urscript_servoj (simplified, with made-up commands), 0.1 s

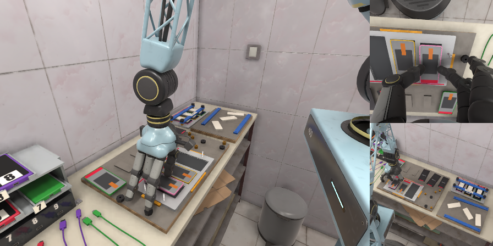R joints -6 34 -2 132 4 15 -80, 529 35 60, 0 0 -100, 16 99 0, 29, tips 0 -28 176, 30 95 177, 0 25 178, -30 103 173. Torso joints 481. Camera 309 418 447, 33 -84 -43, -93 -37 1
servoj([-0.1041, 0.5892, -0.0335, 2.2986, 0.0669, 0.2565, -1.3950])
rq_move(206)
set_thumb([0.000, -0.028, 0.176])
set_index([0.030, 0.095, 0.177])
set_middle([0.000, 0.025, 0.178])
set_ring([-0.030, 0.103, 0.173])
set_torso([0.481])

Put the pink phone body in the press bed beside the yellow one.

servoj([-0.1044, 0.6032, -0.0322, 2.3023, 0.0709, 0.2387, -1.3883])
rq_move(231)
set_thumb([0.000, -0.019, 0.173])
set_middle([0.000, 0.012, 0.174])
set_ring([-0.030, 0.108, 0.170])
